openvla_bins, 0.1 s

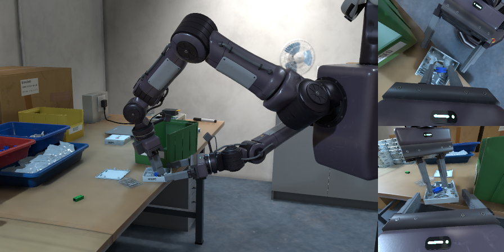R -63 147 1235, -98 20 5, 1 -21 98, 106. L -99 138 1225, 29 89 34, 44 19 -88, 36. Camera 428, 1 -98 -21

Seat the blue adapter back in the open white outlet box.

127 129 128 128 128 128 246 128 129 128 128 128 129 83
